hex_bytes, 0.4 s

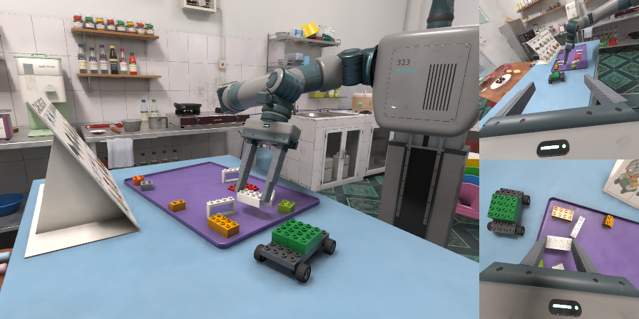R 32 236 599, -28 90 -33, -76 0 64, 62. L 446 26 320, -82 35 45, 52 17 83, 128. Base. Camera 1135, 0 26 97, 100 -1 0

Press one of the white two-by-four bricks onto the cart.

A255F6755800800800975800800800800800800000800800800
